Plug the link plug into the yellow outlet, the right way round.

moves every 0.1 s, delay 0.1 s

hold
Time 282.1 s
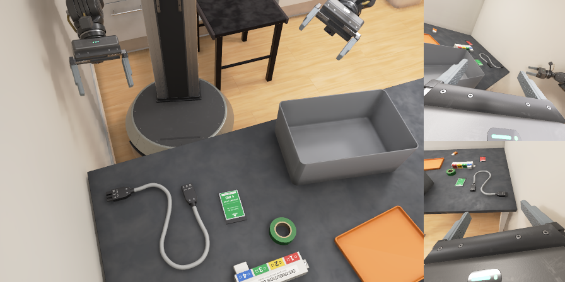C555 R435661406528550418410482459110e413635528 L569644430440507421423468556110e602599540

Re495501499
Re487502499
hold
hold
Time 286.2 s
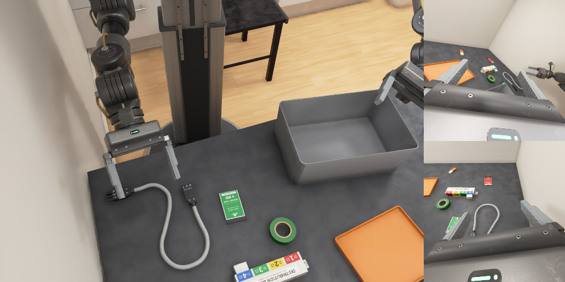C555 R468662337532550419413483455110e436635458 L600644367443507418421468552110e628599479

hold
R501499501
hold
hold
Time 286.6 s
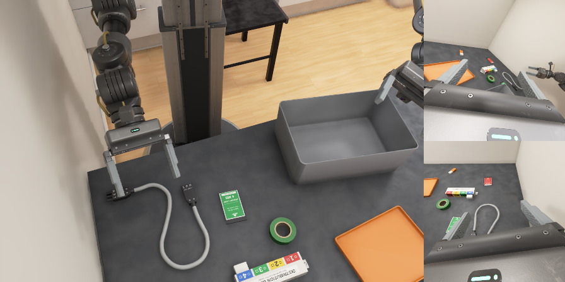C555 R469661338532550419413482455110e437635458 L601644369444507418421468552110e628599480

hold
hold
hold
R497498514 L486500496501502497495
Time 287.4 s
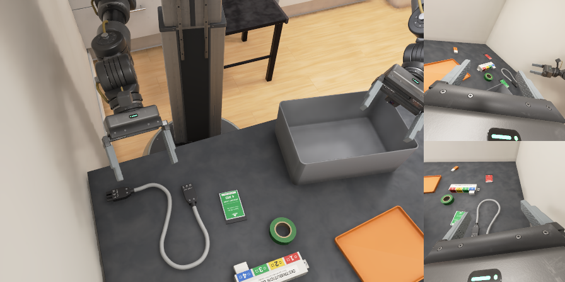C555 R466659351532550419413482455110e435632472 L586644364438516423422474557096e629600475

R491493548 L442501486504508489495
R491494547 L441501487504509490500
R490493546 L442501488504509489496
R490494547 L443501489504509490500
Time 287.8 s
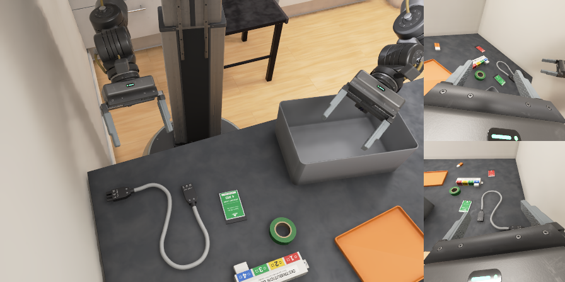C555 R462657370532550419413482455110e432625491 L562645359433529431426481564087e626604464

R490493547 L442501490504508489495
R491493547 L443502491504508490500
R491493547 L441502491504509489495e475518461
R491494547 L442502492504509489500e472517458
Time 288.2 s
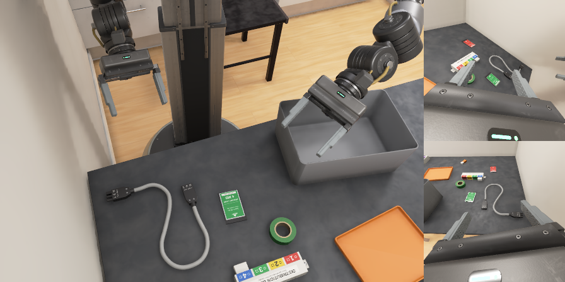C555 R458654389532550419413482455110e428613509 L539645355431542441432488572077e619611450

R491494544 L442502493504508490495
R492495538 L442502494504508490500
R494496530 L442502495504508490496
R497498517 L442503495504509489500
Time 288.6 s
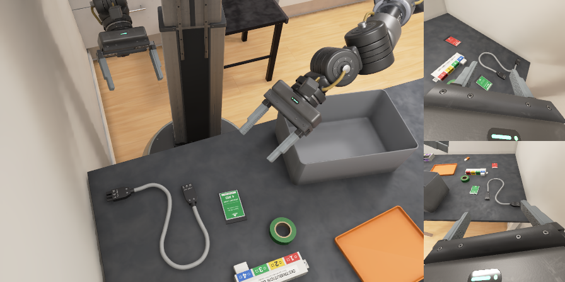C555 R455652405532550419413482455110e425599521 L516646352432554451439494579068e606616432

R499499506 L442504496504509489495
L442503497504508489500
L442503499504508490500
L442503500504508490500
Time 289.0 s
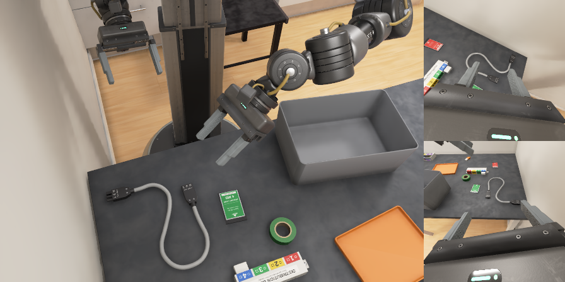C555 R455651406532550419413482455110e424598522 L493648351435566462448498585063e588616413

L443503501504508489500
L443503502504509489500e439487462
L443503502504509489497e437484468
L443504503504508490500
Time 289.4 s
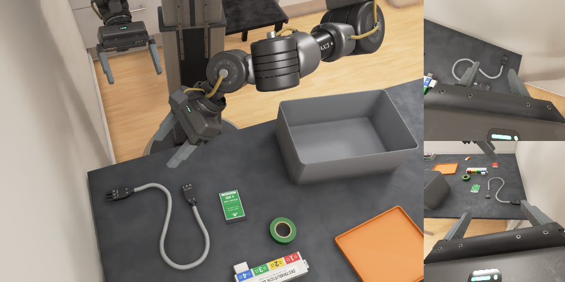C555 R455651406532550419413482455110e424598522 L470649351442577474458500591060e564611398

L443503503504508490500
L445504505503508490500
L449502506503507491500
L458502505502504494500
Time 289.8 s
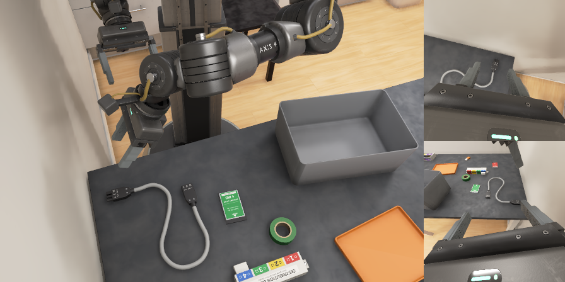C555 R455651406532550419413482455110e424598522 L448651353450585483468500595060e539601389

L468501504501502497500
L483501502
hold
hold
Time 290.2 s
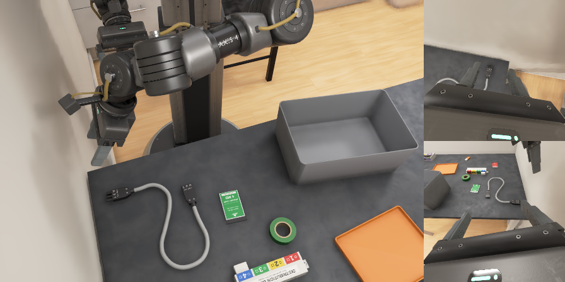C555 R455651406532550419413482455110e424598522 L439651354452587485470500595060e529596389

L501500499
hold
hold
hold
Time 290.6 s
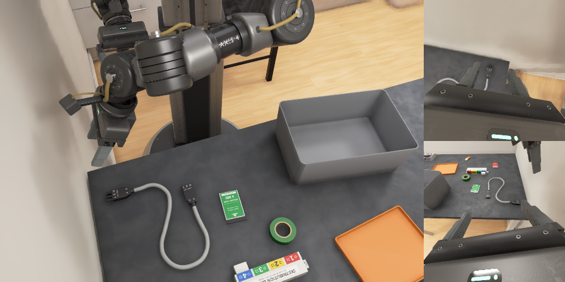C555 R455651406532550419413482455110e424598522 L439651354452587485470500595060e529596389

hold
R500503500e498504500 L501503500e499506502
R500509500e498510500 L500509500e499512502
R500516500e499517500 L500516501e499518501
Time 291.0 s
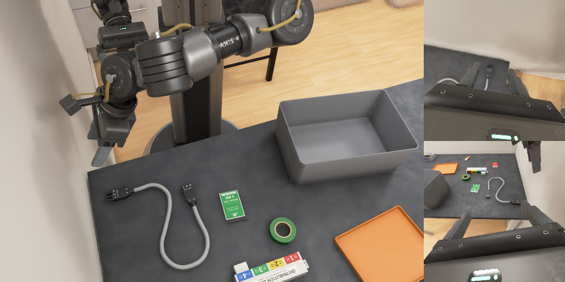C555 R455653406532550419413482455110e424599522 L439653354452587485470500595060e529599389

R500522500e500521500 L499522500e500521500
R500527500e500524499 L500527500e500524501
R500527500e500524499 L500528500e500524501
R500524500e500523500 L501524500e500523500
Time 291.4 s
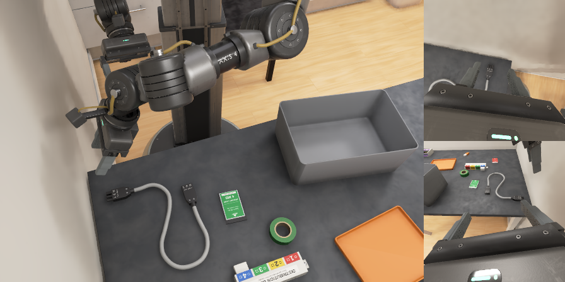C555 R455663406532550419413482455110e424608522 L439663354452587485470500595060e529608390

R500524500e500523500 L501523500e500523500
R500522500e500523500 L500522500e500523500
R500522500e500522500 L500522500e500523500
R500522500e500522500 L500522500e500522500
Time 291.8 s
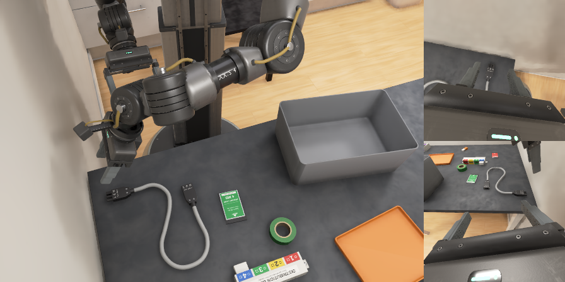C555 R455672406532550419413482455110e424617522 L439672354452587485470500595060e529617390

R500523500e500522500 L500522500e500522500
R500521500e500522500 L500522500e500522500
R501522501e500522500 L500522500e500522500
R501522501e500522500 L500522500e500522500
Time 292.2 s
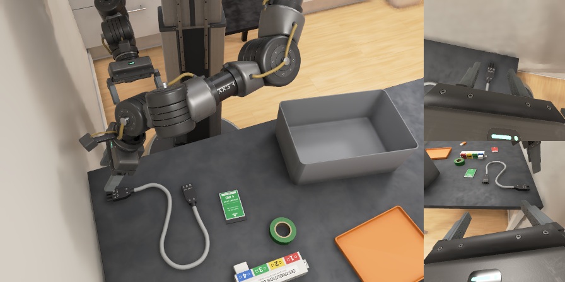C555 R455681406532550419413482455110e424626522 L439681354452587485470500595060e529625390

R500522500e500522500 L500522500e500522500
R500521500e500522500 L500521500e500522500
R500519500e500522501 L500519500e500521499
R500514500e500519502 L500514501e500519498
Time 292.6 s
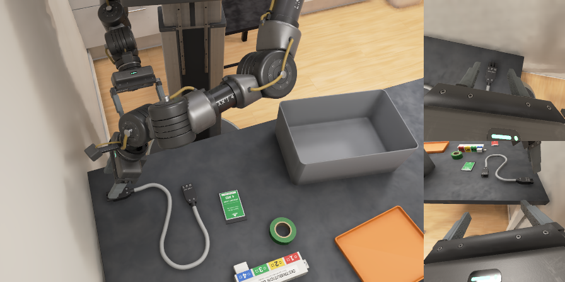C555 R455689406532550419413482455110e424635522 L439690354452587485470500595060e529634390

R500507500 L500507500e500511499
R500502500
hold
hold
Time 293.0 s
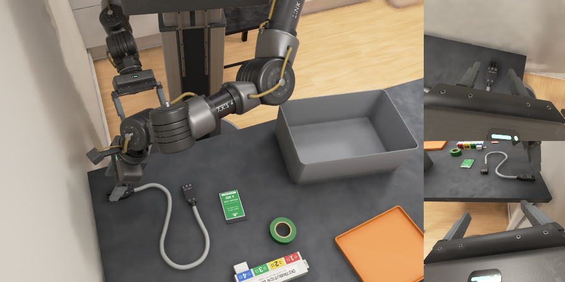C555 R455691406532550419413482455110e424638522 L439691353452586485470500595060e529637389

hold
L501506500500500500496
L501512500500501500492
L501517500
L500518500500501500496
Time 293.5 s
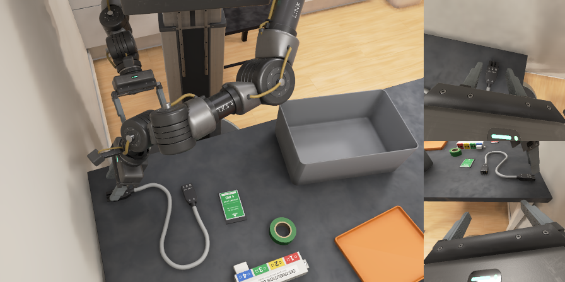C555 R455691406532550419413482455110e424638522 L439694353452587485471500596052e529638390

L500518500
L500515500
L501512500
L501509500
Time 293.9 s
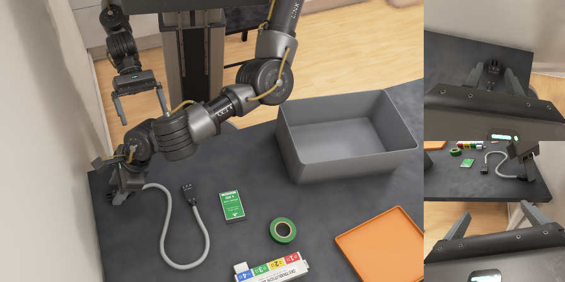C555 R455691406532550419413482455110e424638522 L439701353452587485471500596048e529639391

hold
L500502500
hold
L500500500500500500460
L500500500500500500460
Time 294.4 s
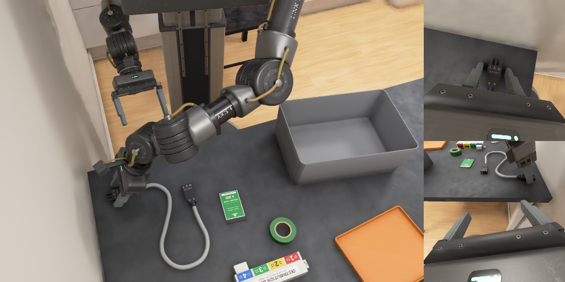C555 R455691406532550419413482455110e424638522 L439703353452587485471500596048e529640392

L500500500500500500460
hold
L500500500500500500467
hold
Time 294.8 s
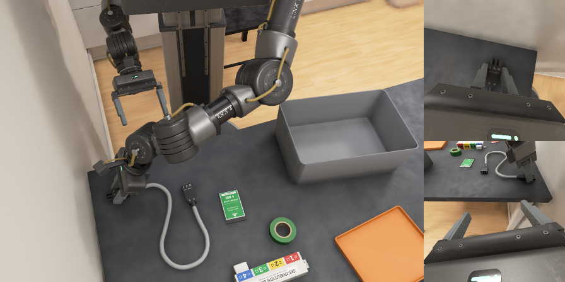C555 R455691406532550419413482455110e424638522 L439703353452587485471500596029e529640392

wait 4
L500491500
L500482500
L500471500
L500463500
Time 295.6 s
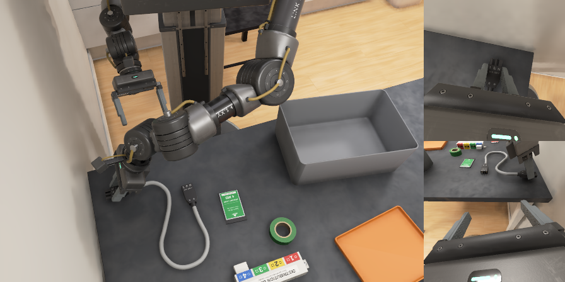C555 R455691406532550419413482455110e424638522 L439697353452586485471500596029e530638390

L500453500e496485490
L499448500e495478486
L500446500e497465478
L501446499e501454473
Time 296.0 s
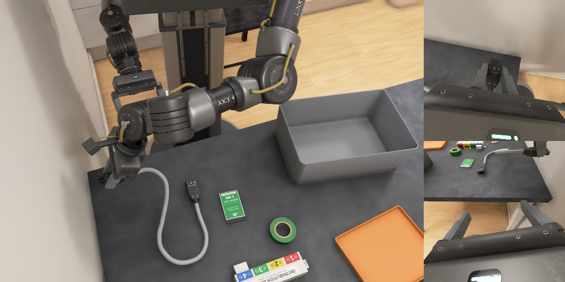C555 R455691406532550419413482455110e424638522 L439677353452586485471500596029e529630384

L505445498501496499500e505448472
L510445496501491499500e507446474
L516445493500486499500e512444476
L521446491500483499500e515440479
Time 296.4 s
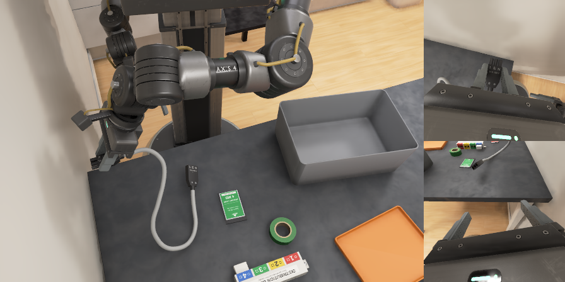C555 R455691406532550419413482455110e424638522 L443655352454586480461500592029e533609374

L528449488501482499500e519436482
L533452486501481499500e522436486
Re501500500 L538459485501481500500e527438490
L542468484500481500500e528443494
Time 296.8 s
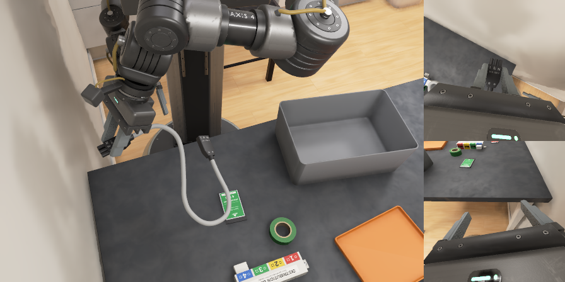C555 R455691406532550419413482455110e424638522 L455637347460586469439500579029e542585368

L544479483500481499500e528453498
L544488483500481499500e527459501
L543495483501481499500e525465503
L543498483500481499500e523466505
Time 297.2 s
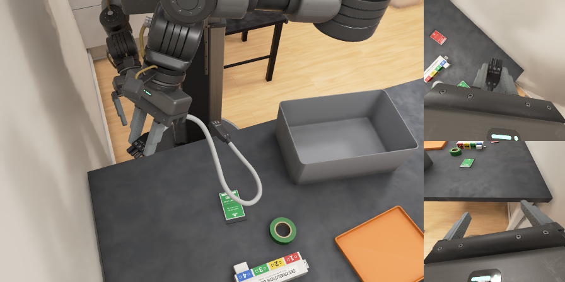C555 R455691406532550419413482455110e424638522 L472631340469586460420500560029e553569368

L543499484500481499500e521469506
L544500485500481499500e519470507
L544499485501481500500e517471508
L544499484500481500500e516478507
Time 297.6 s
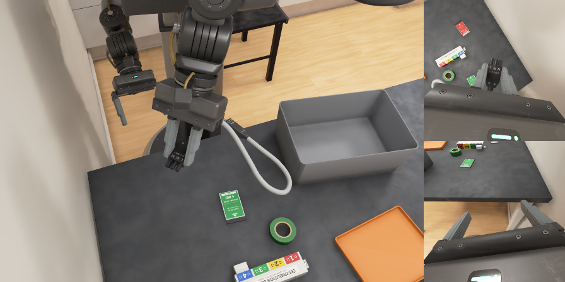C555 R455691406532550419413482455110e424638522 L489631334481586453407500537029e561557371

L544499484500481499500e515484506
L544500485500481499500e513484506
L544500485501481499500e513487506
L543500486501481499500e513491505
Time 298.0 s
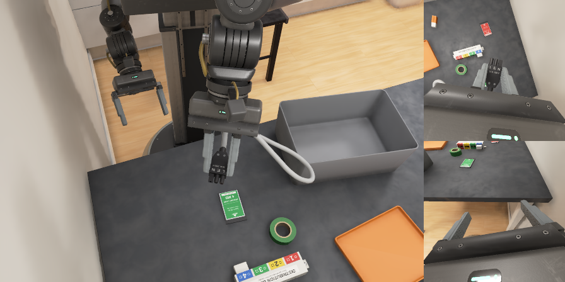C555 R455691406532550419413482455110e424638522 L507631327493586450401499512029e567551373

L542500486500481499500e509490505
L538499487500481500500e505488505
L533499489500481500500e501490504
L527500492500482499500e496493502
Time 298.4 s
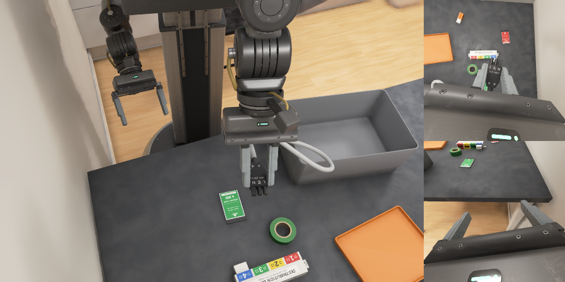C555 R455691406532550419413482455110e424638522 L523631322507586450401499485029e570547375

L521504494500484499500e491494501
L516510495500487499500e491500499
L510519497501491500500e493509496
L505526499501496500500
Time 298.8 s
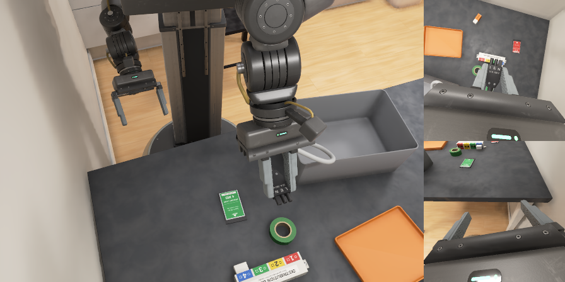C555 R455691406532550419413482455110e424638522 L529635320516586452405500467029e568548375

L501533500
L500538500
L500541501
L500541501500500500500
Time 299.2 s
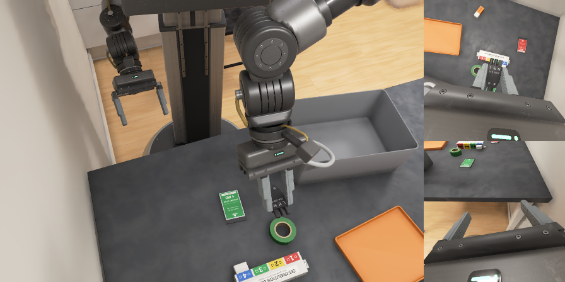C555 R455691406532550419413482455110e424638522 L530649320517586453406500466029e566558371

L500536501
L500529501
L500520501
L500513501
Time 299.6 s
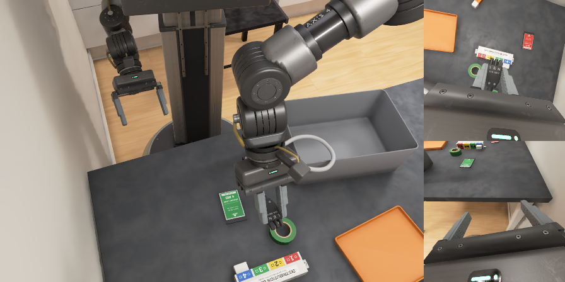C555 R455691406532550419413482455110e424638522 L530662320517586452406500466029e565567369

L500506500
hold
L500500500
hold
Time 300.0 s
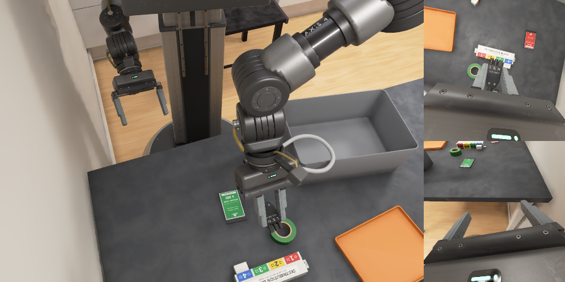C555 R455691406532550419413482455110e424638522 L530663320517586452406500466029e565568369

hold
L499511501
L498524502
L498539504
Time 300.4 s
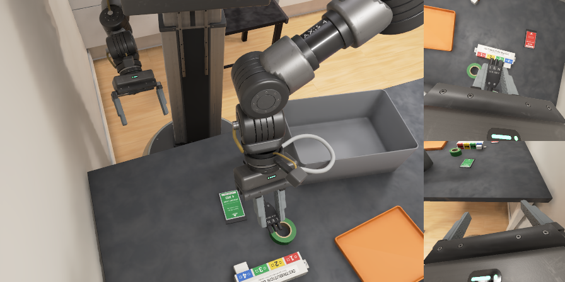C555 R455691406532550419413482455110e424638522 L529668320517586452406500466029e565572368

L498545504
L498550504
L498550503
L499546502e499543503
